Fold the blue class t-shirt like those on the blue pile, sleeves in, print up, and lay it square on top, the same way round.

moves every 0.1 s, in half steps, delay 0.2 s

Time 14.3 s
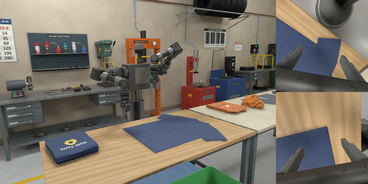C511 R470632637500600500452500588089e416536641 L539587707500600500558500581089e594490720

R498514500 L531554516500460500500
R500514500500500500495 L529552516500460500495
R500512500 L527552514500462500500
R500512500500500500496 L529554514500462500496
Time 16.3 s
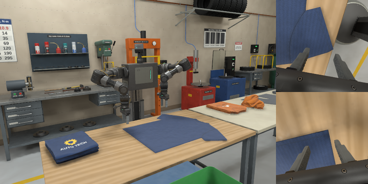C511 R470642636500600500452500588062e417543640 L563632719500600500451500587062e613528711

hold
hold
hold
R500504500 L500508502
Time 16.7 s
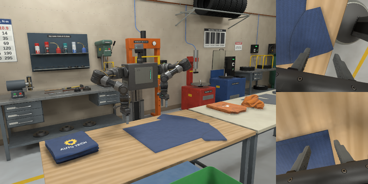C511 R470642637500600500452500588059e417543640 L563632719500600500452500588059e613528712

R500510498500500500497 L500516504
R500514498 L502526506500500500497
R500516498 L502532504500500500496
R498520498500500500497 L502536506
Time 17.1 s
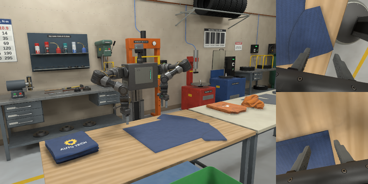C511 R469644636500600500452500588059e417543640 L563634720500600500452500588059e613530711

R498522498500500500497 L502536506
R498522498 L502538508
R500522498 L504540508500500500496e500538496
R500522498 L504540506
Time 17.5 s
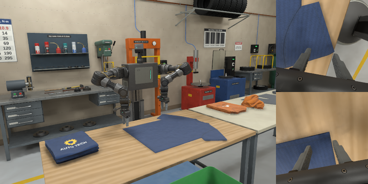C511 R469648636500600500452500587053e418546640 L564642721500600500452500588055e614537711

R500522498500500500496 L502538506
R498520498 L502534506
R498518498 L502532506500500500497
R500516498 L502528506
